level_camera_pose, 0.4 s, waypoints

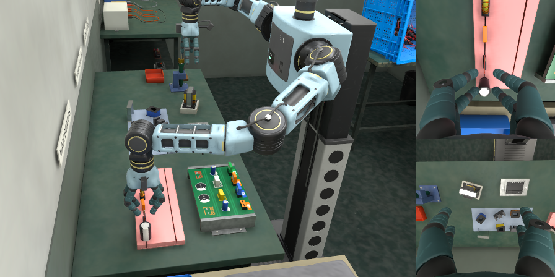R -51 549 1521, 0 100 0, 19 0 -98, 112, tips 19 -66 131, 19 66 131, -19 66 131, -19 -66 131. L -142 733 832, 0 100 0, 98 -1 20, 24, tips 19 20 131, 19 -20 131, -19 -20 131, -19 20 131. Base. Camera 826, 2 52 85, 100 -4 0
R487637630500600500519500402112t500500500i500500500m500500500r500500500 L465683458500600500598499520024t500500500i500500500m500500500r500500500 B500500500

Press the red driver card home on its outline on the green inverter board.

L464684458500600500598500519024t500499500i500501500r500500499
